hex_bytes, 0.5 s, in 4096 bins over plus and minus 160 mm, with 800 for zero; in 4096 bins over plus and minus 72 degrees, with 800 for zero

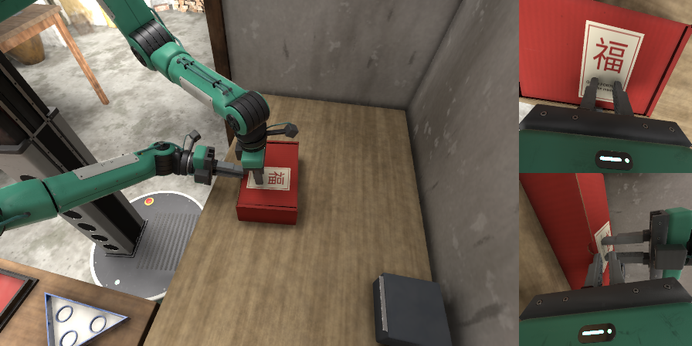R -72 545 444, 98 19 -9, 19 -98 -2, 11. L -17 548 433, 9 100 -1, -9 0 -100, 25. Base. Camera 633, -3 78 63, 100 3 0

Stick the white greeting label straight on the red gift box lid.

74A8D87598427F97FDE177D659E50876088280BC637FC800800
